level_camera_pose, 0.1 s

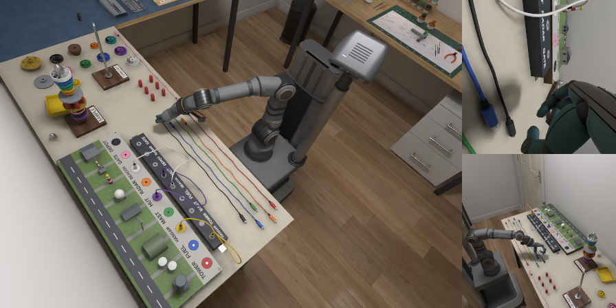R -155 938 755, -43 74 52, -77 0 -63, 8, tips 14 24 90, 15 54 92, 6 36 63. Base. Camera 987, 11 84 53, 99 -13 0
R461734439457574552423500437008t500500500i500500500m500500500 B500500500

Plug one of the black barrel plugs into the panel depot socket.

R460736440457574552423500437008t500499500i500500499m500500499
